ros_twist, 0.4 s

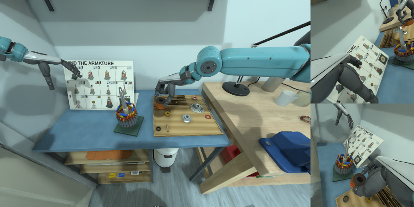R 504 -113 1015, -16 34 -93, 91 42 -1, 24, tips 16 20 124, 16 72 125, 7 45 62. L 667 290 1068, -5 -14 -99, -68 73 -7, 96, tips 15 12 123, 21 -106 124, 4 -106 125. Base. Head -12 42. Camera 176 -18 1304, 73 -15 -67, -21 -98 0

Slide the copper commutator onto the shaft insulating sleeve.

right_twist: {linear: {x: 0.061, y: 0.187, z: 0.152}, angular: {x: -0.01, y: -0.01, z: 0.00}}
right_gripper: {position: 0.009}
right_thumb: {thumb_x: 0.000, thumb_y: 0.000, thumb_z: 0.000}
right_index: {index_x: 0.000, index_y: 0.000, index_z: 0.000}
right_middle: {middle_x: 0.000, middle_y: 0.000, middle_z: 0.000}
left_twist: {linear: {x: 0.000, y: 0.000, z: 0.000}, angular: {x: 0.00, y: 0.00, z: 0.00}}
left_gripper: {position: 0.096}
left_thumb: {thumb_x: 0.000, thumb_y: 0.000, thumb_z: 0.000}
left_index: {index_x: 0.000, index_y: 0.000, index_z: 0.000}
left_middle: {middle_x: 0.000, middle_y: 0.000, middle_z: 0.000}
cmd_vel: {linear: {x: 0.000, y: 0.000}, angular: {z: 0.000}}
head: {pan: 0.00, tilt: 0.00}
